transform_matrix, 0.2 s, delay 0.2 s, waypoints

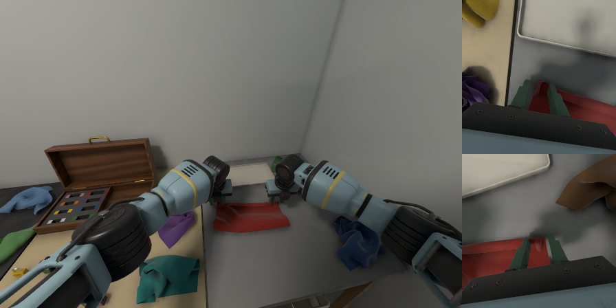R 612 -254 845, 19 -1 -98, 0 -100 1, 36. L 635 -12 846, 21 1 -98, 1 -100 -1, 36. Base. Head -7 34. Camera 163 -11 1402, 82 -10 -57, -12 -99 0
right matrix: 0.981 -0.001 0.195 0.612 0.000 -1.000 -0.005 -0.254 0.195 0.005 -0.981 0.845; gripper: 0.036
left matrix: 0.979 0.007 0.206 0.635 0.005 -1.000 0.011 -0.012 0.206 -0.010 -0.979 0.846; gripper: 0.036
base: 0.000 0.000 0.000
head: -0.123 0.601

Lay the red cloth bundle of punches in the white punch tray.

right matrix: 0.981 -0.002 0.196 0.611 -0.003 -1.000 0.003 -0.258 0.196 -0.004 -0.981 0.845
left matrix: 0.978 -0.001 0.206 0.635 -0.003 -1.000 0.009 -0.008 0.206 -0.010 -0.978 0.847
base: 0.000 -0.001 0.000
